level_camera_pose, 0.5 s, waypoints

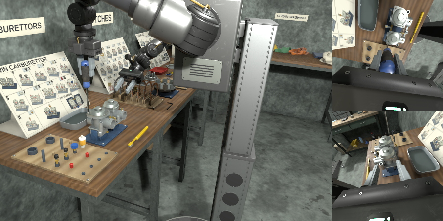R -174 420 1186, -33 42 -84, -93 0 37, 48. L -276 293 992, 2 100 4, 94 0 -35, 33. Base. Camera 1428, 3 40 92, 100 -6 0
R457605546467542416407500537048 L431573498502600504594500465033 B500500500

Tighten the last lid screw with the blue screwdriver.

R457605547 L431575498502600504590500456000
